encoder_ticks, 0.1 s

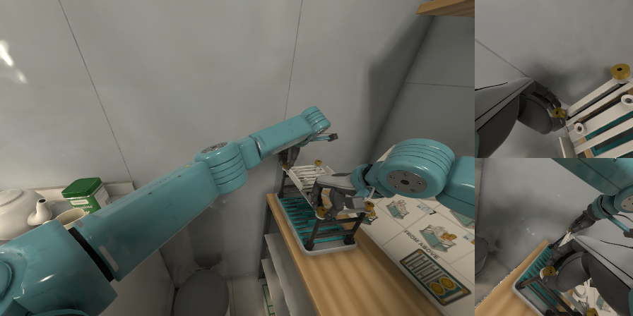R joints 110 20 -90 93 78 -60 31, 558 28 186, 1 -1 -100, 69 73 0, 18, tips 15 29 125, 24 62 126, 7 62 126. L joints 101 4 -67 37 35 -94 75, 729 184 186, 0 0 -100, -65 -76 0, 19, tips 15 -30 125, 24 -64 125, 6 -63 125. Torso joints 209. Base. Head 34 29. Camera 186 50 508, 73 48 -49, 55 -83 0
3301,2272,1028,3105,2941,1364,2404,18,15,29,125,24,62,126,7,62,126,3201,2088,1281,2467,2441,979,2901,19,15,-30,125,24,-64,125,6,-63,125,209,0,0,2048,2431,2381

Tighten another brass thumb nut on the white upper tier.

3312,2263,1017,3123,2892,1336,2521,2,17,44,121,22,53,123,6,57,124,3184,2136,1289,2554,2453,991,2854,1,17,-50,119,23,-56,123,5,-55,122,209,0,0,2048,2431,2381
